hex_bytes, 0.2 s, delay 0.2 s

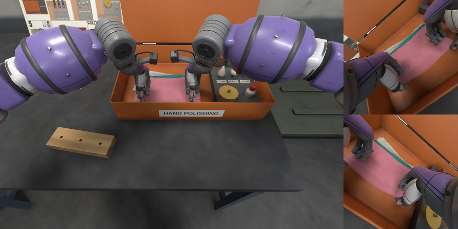R 64 399 373, 0 95 -30, -7 30 95, 29, tips 15 25 125, 21 69 125, 4 69 125, -13 70 121. L -95 400 370, 0 96 -30, -11 -29 -95, 29, tips 15 -25 124, 21 -69 125, 4 -69 125, -13 -69 121. Base. Head 0 54. Camera 439, 0 81 59, 100 0 0

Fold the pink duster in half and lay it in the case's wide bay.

7FF802804800800800B238008008008008008008008008008008008008017FE805800800800B14800800800800800800800800800800800800800800800800800
